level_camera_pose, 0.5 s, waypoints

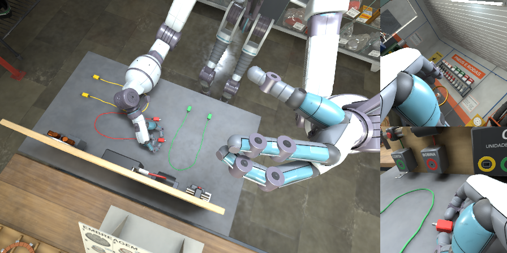R -57 935 258, 69 72 -11, -16 0 -99, 14, tips 25 34 133, 26 82 135, 8 54 93. L 98 229 111, -91 -6 40, 37 30 88, 119, tips 21 13 152, 30 -130 154, 6 -130 154. Camera 935, 8 94 34, 100 -8 0
R486734314569572489484500401014t500500500i500500500m500500500 L524557278409494540537530588119t500500500i500500500m500500500

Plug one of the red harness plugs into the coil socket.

R486734314569572489484500401004t499505501i501490500
